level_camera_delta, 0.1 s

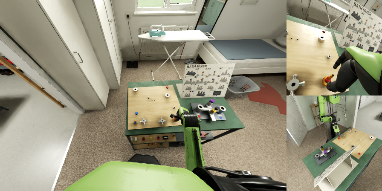R 243 646 298, -11 99 5, 44 0 90, 26, tips 15 18 124, 15 75 125, 6 44 74, -10 41 66. Base. Camera 734, 0 80 60, 100 0 0

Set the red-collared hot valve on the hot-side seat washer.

R500532500500498500499t500500500i500499500m500500500r500500500 B500500500
